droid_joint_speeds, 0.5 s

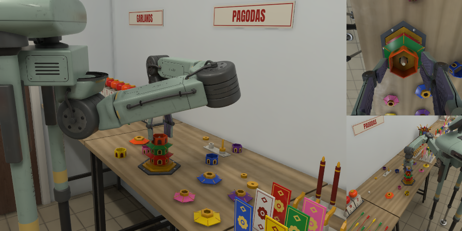R joints 18 104 -77 134 -72 89 -2, 432 260 130, 1 0 -100, 87 49 0, 61. Torso joints 617. Base. Camera 402 -844 507, 7 96 -27, 100 -7 1

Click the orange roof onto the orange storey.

[-0.40, 0.12, -0.01, -0.29, 0.08, 0.01, 0.10, 0.55, 0.000, 0.000, 0.000, 0.000]
